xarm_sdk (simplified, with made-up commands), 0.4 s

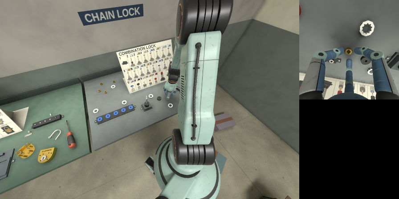R 263 -295 39, 0 0 -100, 55 83 0, 31, tips 0 -23 147, 20 12 146, -20 12 146. Base. Camera 23 159 672, 41 -41 -82, -71 -71 0
arm.set_servo_cartesian([263.2, -294.8, 39.5, -179.9, -0.3, 146.6])
arm.set_gripper_position(186)
arm.move_thumb(0.0, -23.4, 146.5)
arm.move_index(20.1, 12.1, 146.1)
arm.move_middle(-20.4, 12.0, 146.2)
base.move(0.0, 0.0, 0.0)

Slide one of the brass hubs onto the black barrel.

arm.set_servo_cartesian([269.4, -295.6, 15.9, -179.9, -0.3, 146.1])
arm.set_gripper_position(187)
arm.move_thumb(0.0, -23.5, 146.5)
arm.move_index(20.2, 12.2, 146.1)
arm.move_middle(-20.5, 12.1, 146.2)
